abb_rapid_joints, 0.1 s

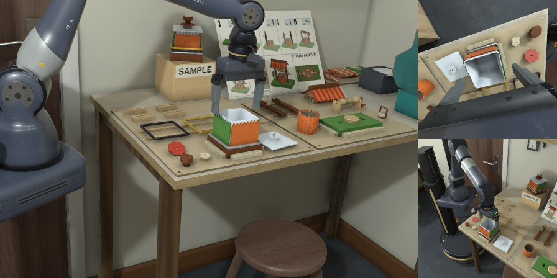R joints 43 36 72 0 73 -110, 426 -337 114, 0 1 -100, -92 39 1, 110. Torso joints 444. Base. Camera -542 -953 507, 75 53 -39, 60 -79 7
MoveAbsJ [42.7,35.6,71.8,0.3,73.1,-109.6], vmax, fine, tool0;
g_MoveTo 110.0;
Set_torso [444.0];
Set_base [0.0,0.0,0.0];

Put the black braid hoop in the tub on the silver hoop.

MoveAbsJ [41.4,31.9,75.7,0.3,73.0,-108.2], vmax, fine, tool0;
